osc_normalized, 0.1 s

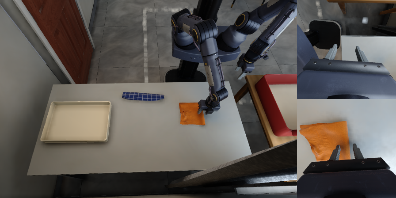R 548 -43 27, 0 -7 -100, -1 100 -7, 40. L 311 179 132, 0 0 -100, 100 0 0, 60. Base. Camera 1001 -374 986, -48 -1 -88, -5 100 1

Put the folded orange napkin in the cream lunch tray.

[-0.001, 0.001, -0.027, 0.000, 0.000, 0.000, 0.27, 0.000, 0.000, 0.000, 0.000, 0.000, 0.000, -0.08, 0.000, 0.000, 0.000]
